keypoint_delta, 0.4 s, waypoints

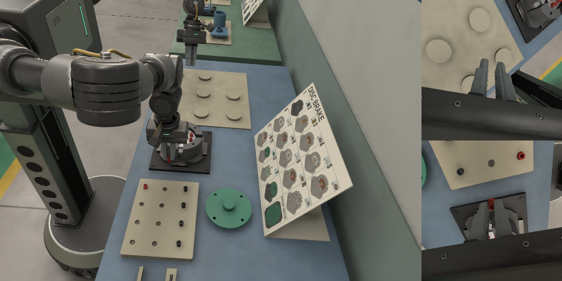R -84 647 592, 0 100 0, -100 0 4, 10. L -42 583 1025, -2 90 -44, -74 -30 -60, 12. Base. Camera 769, 4 70 71, 100 -6 0

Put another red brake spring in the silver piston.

R536499637495501500504501500 L500500500 B500500500
